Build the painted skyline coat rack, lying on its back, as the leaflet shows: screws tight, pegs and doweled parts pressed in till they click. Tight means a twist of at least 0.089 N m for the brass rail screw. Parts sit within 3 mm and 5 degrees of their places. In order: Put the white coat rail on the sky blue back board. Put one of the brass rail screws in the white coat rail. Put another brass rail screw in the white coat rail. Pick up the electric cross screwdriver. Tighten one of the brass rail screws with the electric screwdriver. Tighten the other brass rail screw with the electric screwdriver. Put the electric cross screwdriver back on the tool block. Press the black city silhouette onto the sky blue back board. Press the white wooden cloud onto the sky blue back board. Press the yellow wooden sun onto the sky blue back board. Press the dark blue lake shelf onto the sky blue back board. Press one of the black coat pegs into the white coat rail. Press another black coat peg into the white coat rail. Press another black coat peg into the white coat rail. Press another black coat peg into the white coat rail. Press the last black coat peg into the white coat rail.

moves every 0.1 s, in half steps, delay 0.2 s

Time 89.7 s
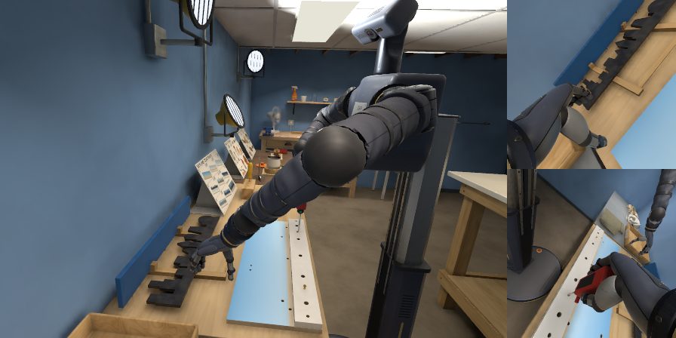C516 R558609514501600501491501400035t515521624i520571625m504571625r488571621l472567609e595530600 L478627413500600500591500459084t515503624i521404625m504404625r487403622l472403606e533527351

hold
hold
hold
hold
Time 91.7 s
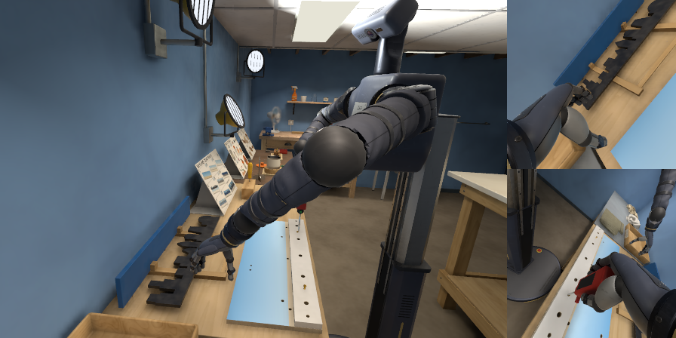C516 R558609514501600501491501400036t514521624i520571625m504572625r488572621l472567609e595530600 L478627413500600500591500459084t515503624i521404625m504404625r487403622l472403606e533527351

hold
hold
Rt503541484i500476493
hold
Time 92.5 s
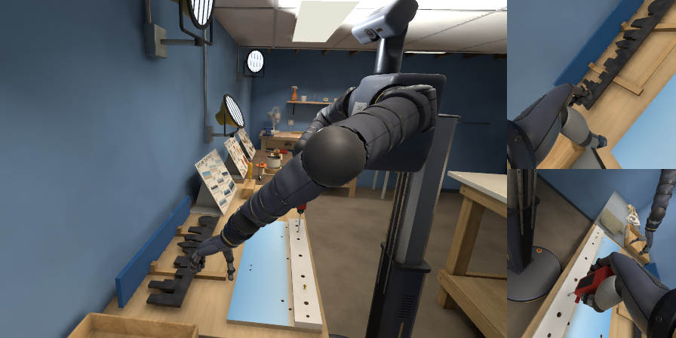C516 R558609514501600501491501400036t514521624i521571625m504572625r488572621l472567609e595530600 L478627413500600500591500459084t515503624i521404625m504404625r487403622l472403606e533527351

R498492504
R496494504
R496498502
R498504500
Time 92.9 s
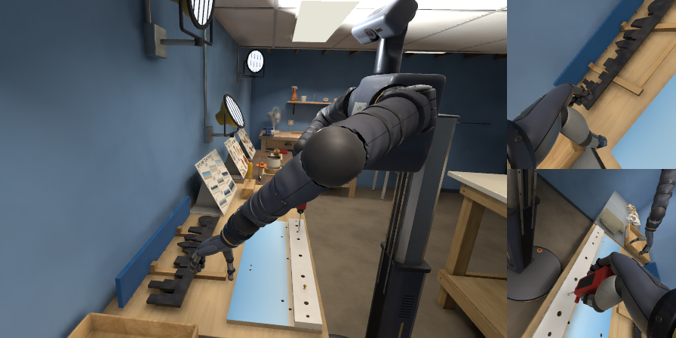C516 R557608515502600502491502400036t514521624i521571626m504572625r488572622l472567609e595529600 L478627413500600500591500459084t515503624i521404625m504404625r487403622l472403606e533527351

R500506498
R500504498
hold
hold
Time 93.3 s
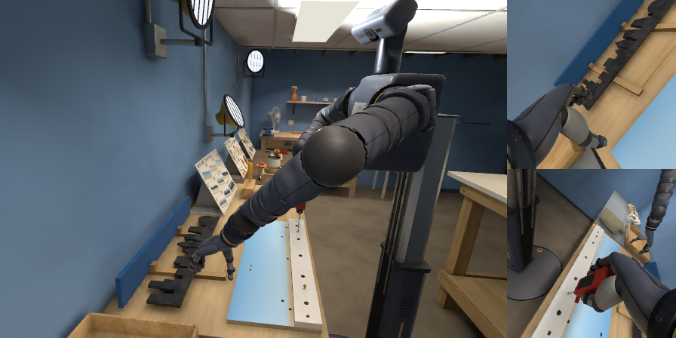C516 R557610515502600502491502400036t514521624i521571626m504572625r488572622l472567609e594530600 L478627413500600500591500459084t515503624i521404625m504404625r487403622l472403606e533527351

R498492496t504541484
R495488492
R494496494
R498506496
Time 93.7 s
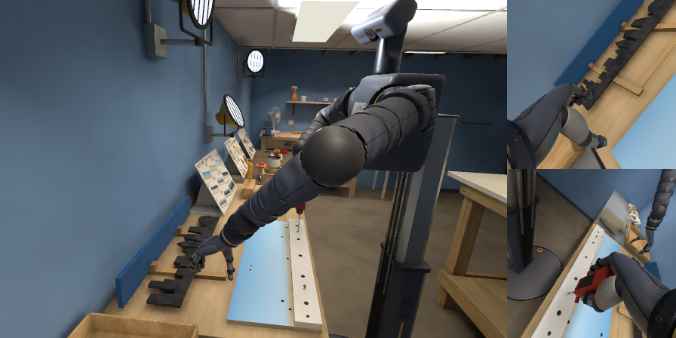C516 R557609514502600502491502400036t515521624i521571626m504572625r488572622l472567609e594531600 L478627413500600500591500459084t515503624i521404625m504404625r487403622l472403606e533527351

R502508500
hold
hold
hold
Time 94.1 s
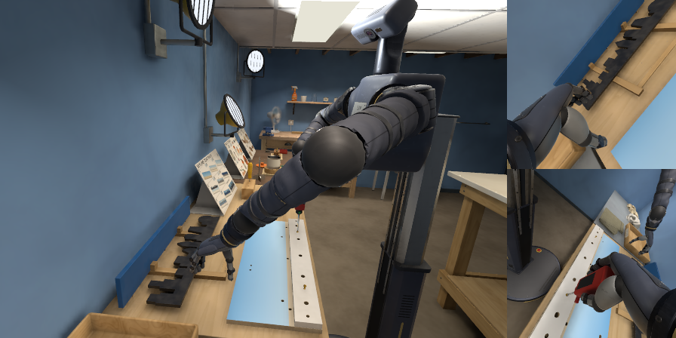C516 R556609513502600502491502400036t515521624i521571626m504572625r488572622l472567609e593532599 L478627413500600500591500459084t515503624i521404625m504404625r487403622l472403606e533527351

hold
R500504502
R500506502
R500508502
R500510502
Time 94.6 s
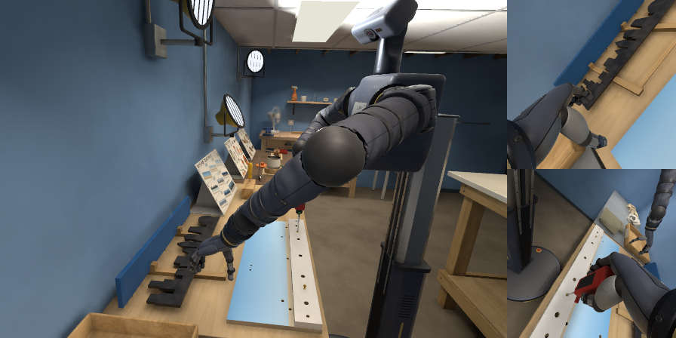C516 R556609513501600501491502400036t515521624i521571626m504572625r488572622l472567609e594532599 L478627413500600500591500459084t515503624i521404625m504404625r487403622l472403606e533527351

hold
hold
hold
R500510502
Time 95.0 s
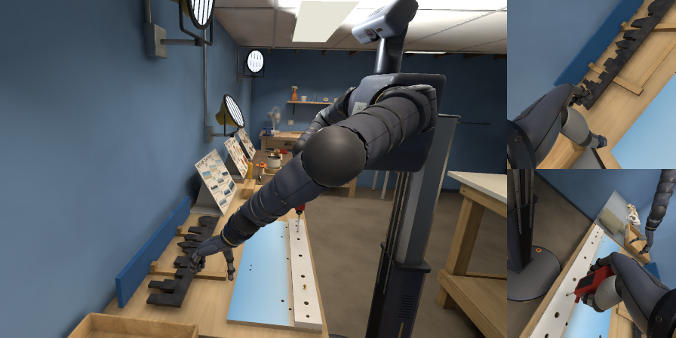C516 R556610513501600502491502400036t514521624i521571626m504572625r488573622l472567609e593532599 L478627413500600500591500459084t515503624i521404625m504404625r487403622l472403606e533527351

Rt506541484
hold
R500508502
Rt511542484i499479493r500492498
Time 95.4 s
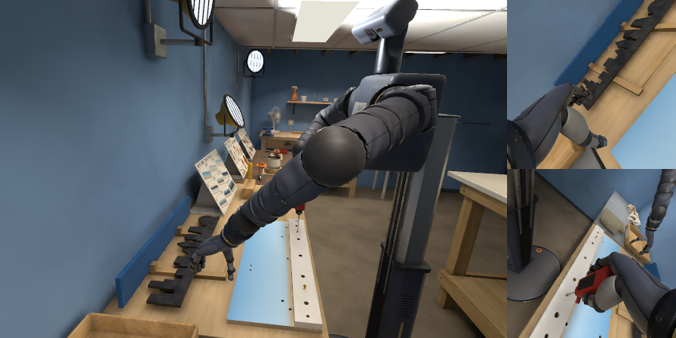C516 R556610513501600502491502400036t510520624i522570626m504572625r488574622l472567609e593532599 L478627413500600500591500459084t515503624i521404625m504404625r487403622l472403606e533527351

hold
R498508502t520544483i498483494r500491498
hold
Rt523544483i498484495m498487497
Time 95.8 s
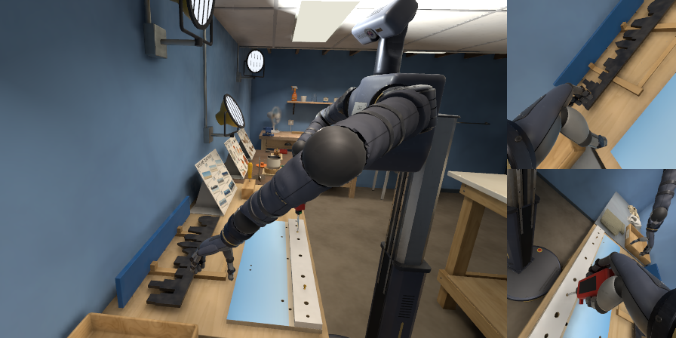C516 R556610513501600501492502400035t504520623i522566625m505572625r488576622l472567609e593532599 L478627413500600500591500459084t515503624i521404625m504404625r487403622l472403606e533527351

hold
Rt525545482r500491498
R500510502
R500508502500502500500t525543483i498484495m499488496r500492498
R502504502500496498500t525542484i498485495
R502502504500488498500t524541485m499488497r500493498
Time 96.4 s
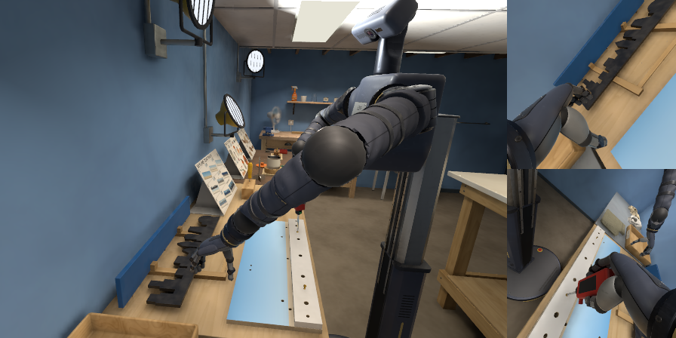C516 R556610513501600502494502400035t506519623i522567625m505573626r487576622l472567609e593532599 L478627413500600500591500459084t515503624i521404625m504404625r487403622l472403606e533527351

R502498504500480500500t523540485i498485495
R502494502500476500500t522539486m498489497r500494499
R504494502498476500500t520538486
R504492502498478500500
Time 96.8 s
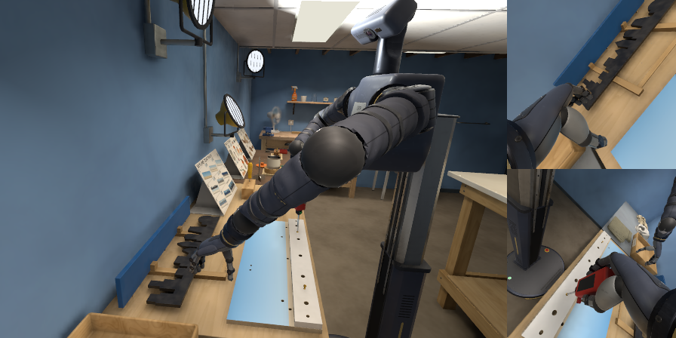C516 R556609514501600502511502401036t513520624i522570625m504573626r487574621l472567609e590534599 L477627413500600500591500459084t515503624i521404625m504404625r487403622l472403606e533527351

R502492500500482500500t516536487i498480494r500495499
R502492500500484500500
R502492500500484500500t510534488i498478494
R500492502500484500500
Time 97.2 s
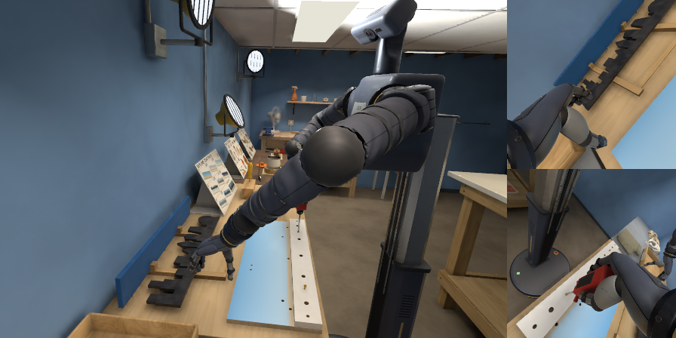C516 R557609514501600501529501404036t521522624i521573626m503572626r486571621l472567609e588536597 L478627413500600500591500459084t515503624i521404625m504404625r487403622l472403606e533527351

R500492502500484500500t506533488i499477493m501490497r501497500
R502492502502484500500
R502492502502484500500t502532488i500476493
R502492502500486500500t500532489r501497500
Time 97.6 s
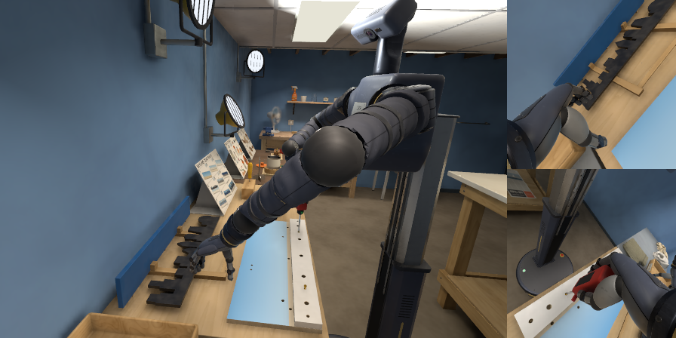C516 R556609514501600502542501409035t525522624i520573626m503571626r487568621l472567609e585538596 L478627413500600500591500459084t515503624i521404625m504404625r487403622l472403606e533527351

R502494502500488500500t497532489m501493498r501497500
R502498500502492500500
R500498500502496500500t494532489m501493497r500497499
hold
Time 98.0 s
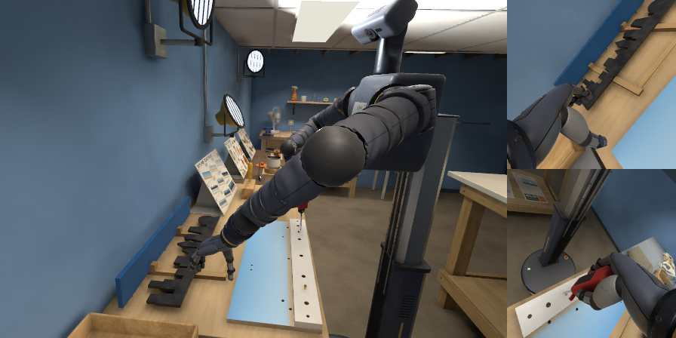C516 R557608515501600502550501414034t526522624i520573626m503570626r488567621l472567609e584539596 L478627413500600500591500459084t515503624i521404625m504404625r487403622l472403606e533527351

R500500500t493532489
hold
hold
Rt495532489i500477493m501491497r501496499
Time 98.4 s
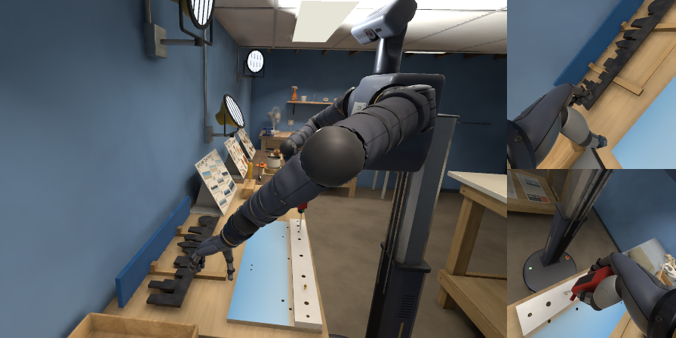C516 R557609515501600502551502414035t522522624i520573626m503571626r487568621l472567609e583539596 L478627413500600500591500459084t515503624i521404625m504404625r487403622l472403606e533527351

R500490496
R501476490t494533489
R496470470
R494474437500502500500i500479494
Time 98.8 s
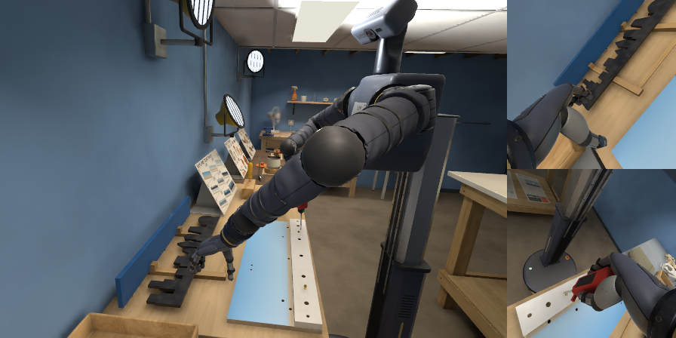C516 R557606514501600502551502414035t519521625i520572626m504571626r487569621l472567609e583539596 L478627413500600500591500459084t515503624i521404625m504404625r487403622l472403606e533527351

R490478409
R487480391500504500500
R488482383e415562424
R488484381498504500500e416556412
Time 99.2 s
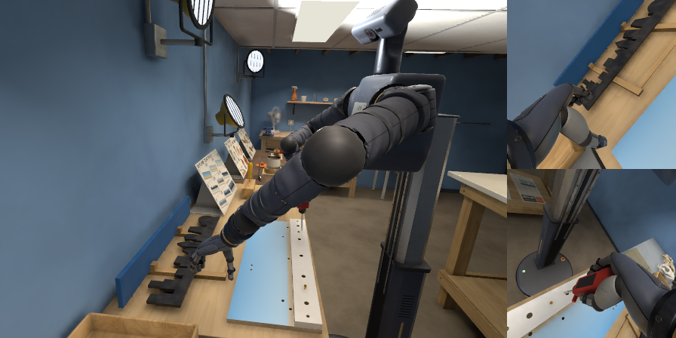C516 R555602496501600503549502413036t516520625i521571625m504571626r487570622l472567609e570550586 L478627413500600500591500459084t515503624i521404625m504404625r487403622l472403606e533527351

R490486381498504500500e420550404
R490488381500504500500
R488490381500504500500
R488492381498506500500
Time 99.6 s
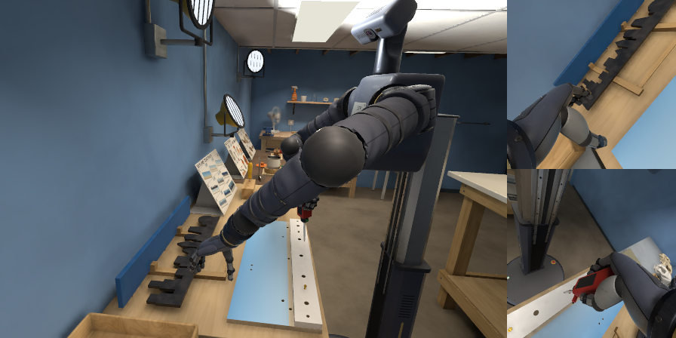C516 R553600473501600502547501412036t516520625i521571625m504571626r487570622l472567609e557559571 L478627413500600500591500459084t515503624i521404625m504404625r487403622l472403606e533527351

R490492381
R492494383498504500500
R491494391498504500500
R491492403498504502500t497534488i499481495
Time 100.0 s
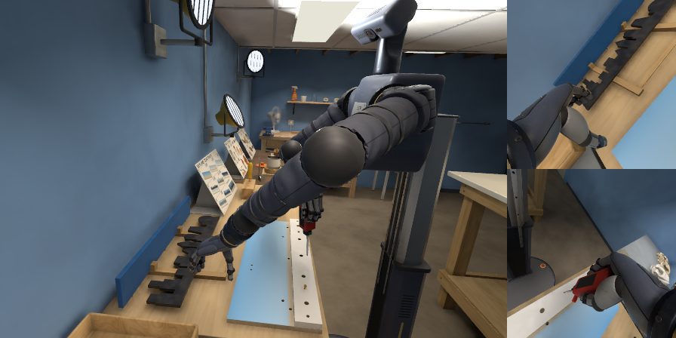C516 R550598444503600503544501410036t516520625i521571625m504571626r487571622l472567609e542567540 L478627413500600500591500459084t515503624i521404625m504404625r487403622l472403606e533527351

R493492425
R495494452
R498498474500502500500
R499498490
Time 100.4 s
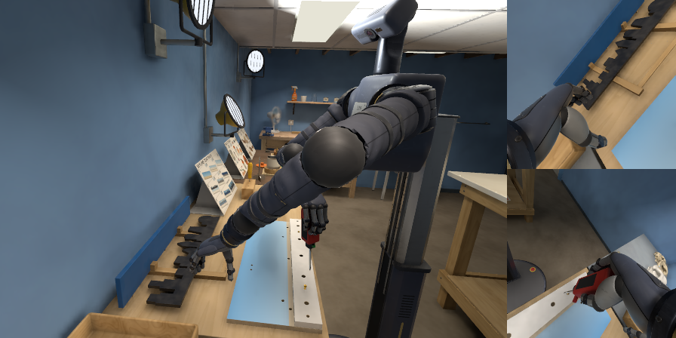C516 R548597427502600502542501409036t514520625i521571625m504571626r487571622l472567609e539566524 L478627413500600500591500459084t515503624i521404625m504404625r487403622l472403606e533527351

hold
R500496500
Rt501535489i500482495r501493498
hold
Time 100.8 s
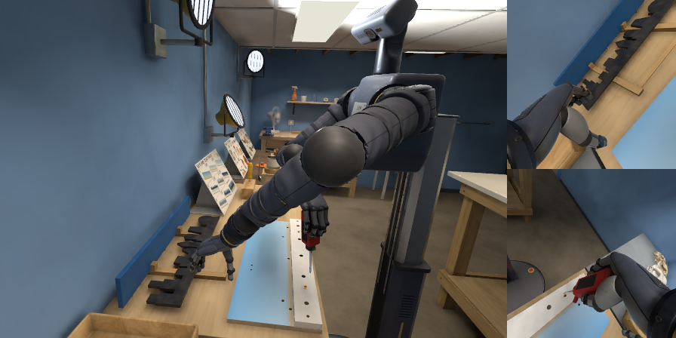C516 R548597426502600503542502409036t514520625i521570625m504571626r487571622l472567609e538566522 L478627413500600500591500459084t515503624i521404625m504404625r487403622l472403606e533527351

hold
hold
R504516504496500506500
R506532506491500511500
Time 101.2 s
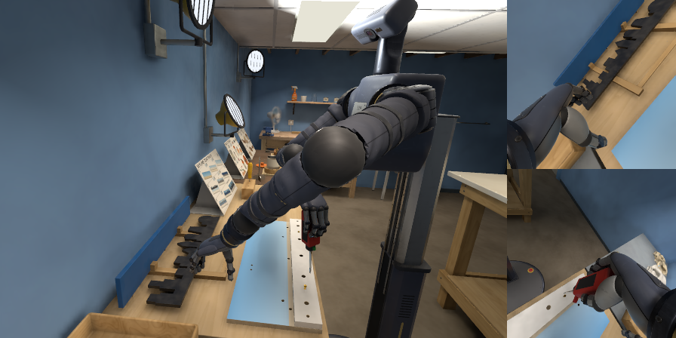C516 R548597425502600503542501409036t514520625i521570625m504571626r488571621l472567609e538566522 L478627413500600500591500459084t515503624i521404625m504404625r487403622l472403606e533527351

R506534506491500511500
R504526504493500510500
R502514502496500506500
R502506502
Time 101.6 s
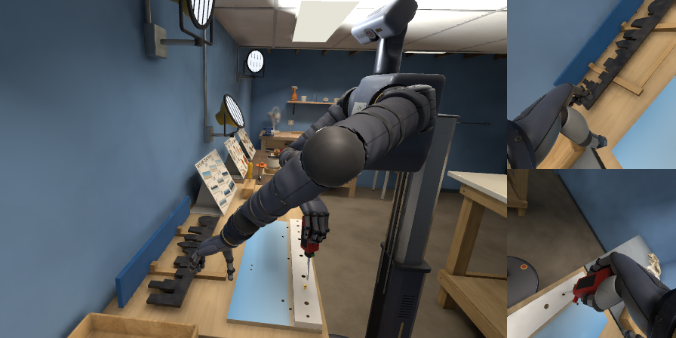C516 R549604426495600497541499409036t514520625i521570625m504571626r488571621l472567609e542570526 L478627413500600500591500459084t515503624i521404625m504404625r487403622l472403606e533527351

hold
Rt502535488
hold
hold
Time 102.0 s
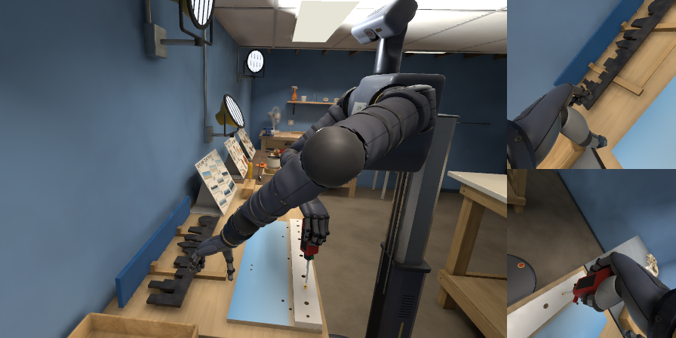C516 R549605426494600496541499409036t514520625i521570625m504571626r488571621l472567609e543570527 L478627413500600500591500459084t515503624i521404625m504404625r487403622l472403606e533527351

hold
R500504502
R500508502
R502510502
R502508502
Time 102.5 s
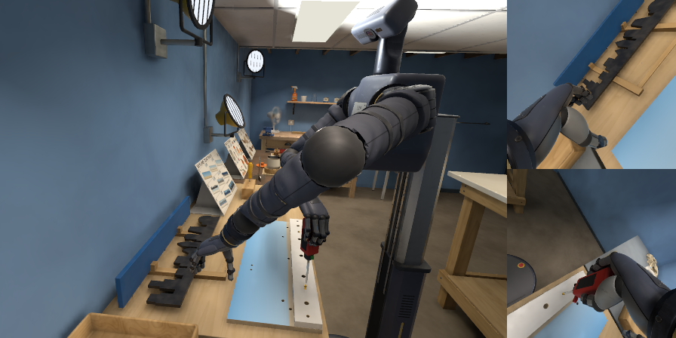C516 R549606427494600496541499409036t515520625i521571626m504571626r488571621l472567609e543571527 L478627413500600500591500459084t515503624i521404625m504404625r487403622l472403606e533527351

hold
hold
hold
R498506502
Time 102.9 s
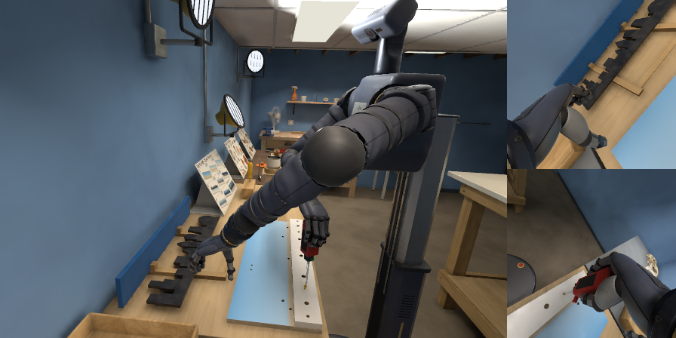C516 R549607427494600495542499409036t515520625i521571625m504571626r488571621l472567609e543571527 L478627413500600500591500459084t515503624i521404625m504404625r487403622l472403606e533527351

hold
hold
hold
hold
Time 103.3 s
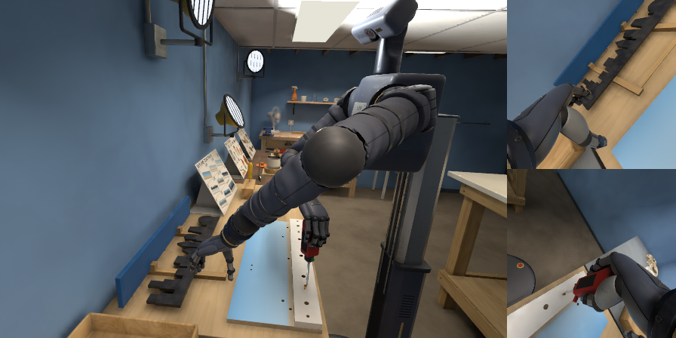C516 R549607426494600495542498409036t515520625i521571625m504571626r488571621l472567609e544571527 L478627413500600500591500459084t515503624i521404625m504404625r487403622l472403606e533527351

hold
hold
hold
hold
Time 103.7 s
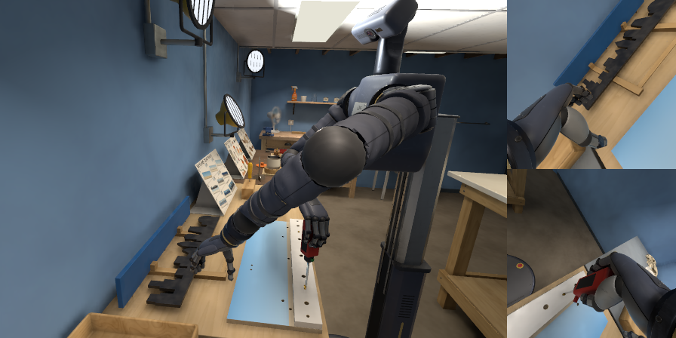C516 R549607426494600495542498409036t515520625i521571625m504571626r488571621l472567609e544571528 L478627413500600500591500459084t515503624i521404625m504404625r487403622l472403606e533527351

R500506504502500500500
hold
Rt502535488r500495499
R498500502
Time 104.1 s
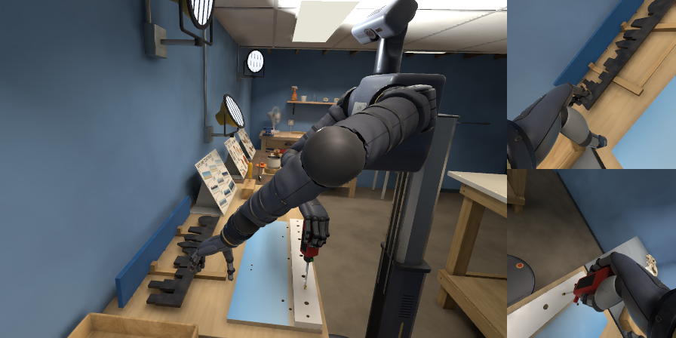C516 R549607426494600494542498409036t515520625i521571625m504571626r488571621l472567609e544571528 L478627413500600500591500459084t515503624i521404625m504404625r487403622l472403606e533527351

R498494498
R498490496
R498490498
hold
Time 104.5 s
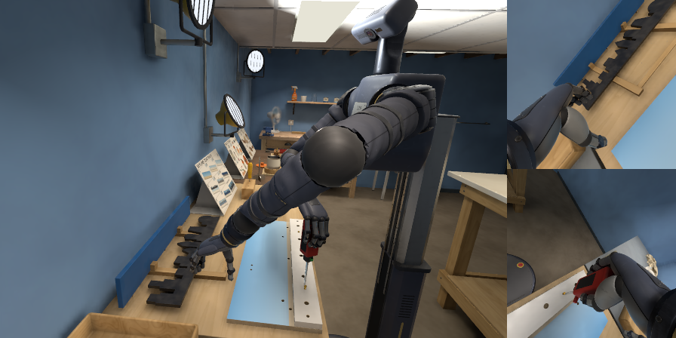C516 R549606426494600495542499409036t516520625i521571626m504571626r488571621l472567609e543571527 L478627413500600500591500459084t515503624i521404625m504404625r487403622l472403606e533527351

hold
hold
hold
R502502500
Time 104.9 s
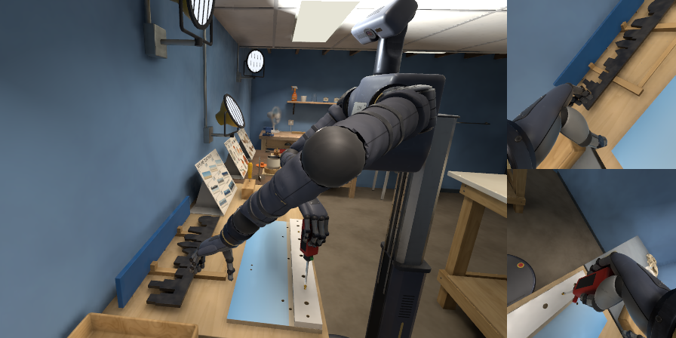C516 R549606426494600496542499409036t516520625i521571626m504571626r488571621l472567609e543570527 L478627413500600500591500459084t515503624i521404625m504404625r487403622l472403606e533527351

R502504502
R502506502
R502506502
hold
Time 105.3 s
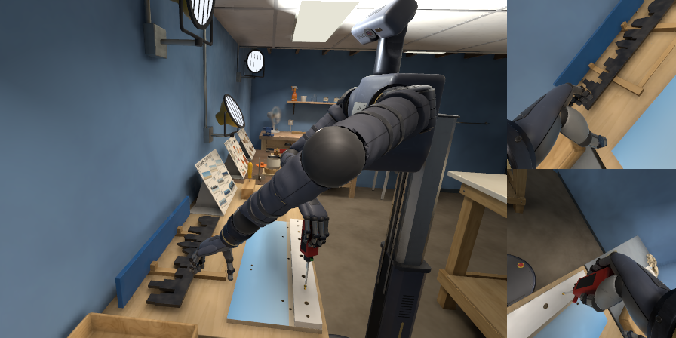C516 R549607426494600496542499409036t516520625i521571626m504571626r488571621l472567609e543571527 L478627413500600500591500459084t515503624i521404625m504404625r487403622l472403606e533527351

R500500500
hold
hold
hold
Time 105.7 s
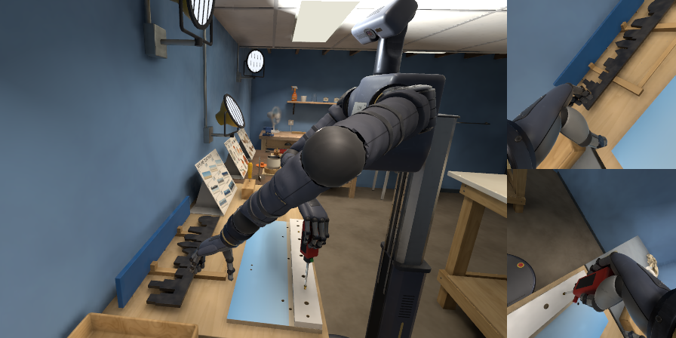C516 R549607426494600495542498409036t516520625i521571626m504571626r488571621l472567609e544571527 L478627413500600500591500459084t515503624i521404625m504404625r487403622l472403606e533527351

R500502502t502540485i499479494m501489496r500494498
R500506502t502541484i499478493r500493498
R500508502t502542484m501488496
R500510502r501494499
R500512502
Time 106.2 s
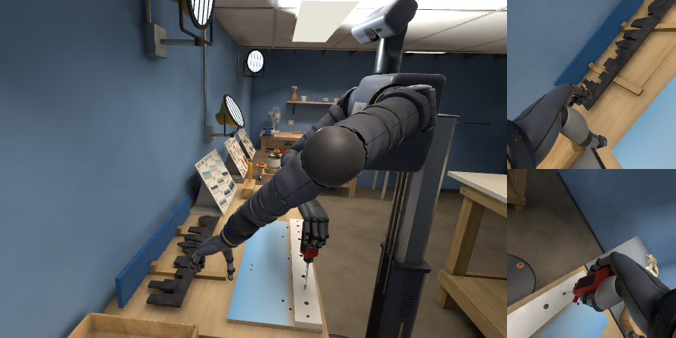C516 R549608426494600495542498409036t516520624i521571626m504571626r487571621l472567609e544571527 L478627413500600500591500459084t515503624i521404625m504404625r487403622l472403606e533527351

R500512504
hold
hold
R498512504
